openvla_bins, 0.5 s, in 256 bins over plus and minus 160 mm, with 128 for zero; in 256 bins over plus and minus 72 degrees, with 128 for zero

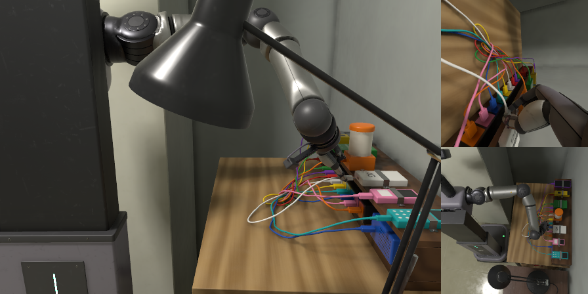R 268 62 809, 59 78 21, 3 -28 96, 3, tips 13 28 104, 13 49 105, 6 37 53, -9 36 47. Base. Camera 392, -1 -96 -28

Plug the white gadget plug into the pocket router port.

135 129 127 129 129 128 0 128 128 128 128 128 128 128 128 128 128 128 128 128 128 128
